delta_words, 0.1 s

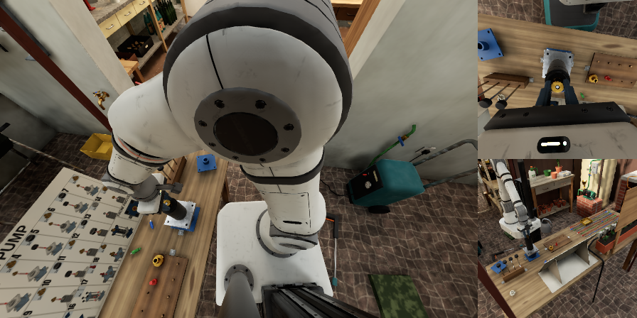R -249 546 154, 1 100 0, 8 0 -100, 23. Base. Camera 788, 0 85 52, 100 0 0

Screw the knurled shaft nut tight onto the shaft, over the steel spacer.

R left 3 cw 27 close 8 B500500500
